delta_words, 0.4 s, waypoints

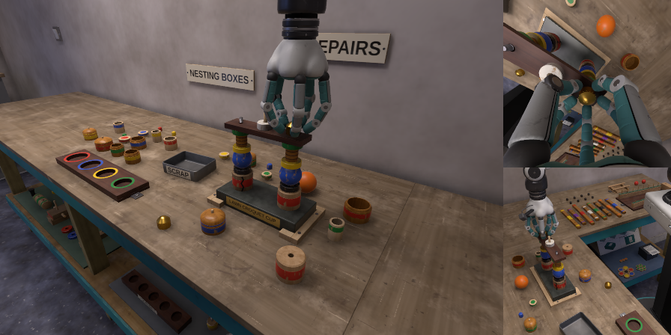R 79 167 507, 0 100 0, 56 0 -83, 35, tips 0 -26 147, 25 -8 146, 15 21 146, -15 21 147, -25 -8 147. Base. Camera 387, 0 45 89, 100 1 0

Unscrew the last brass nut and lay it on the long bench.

R right 0 cw 49 close 1t500500500i500500500m500500500r501500500l500500500 B500500500
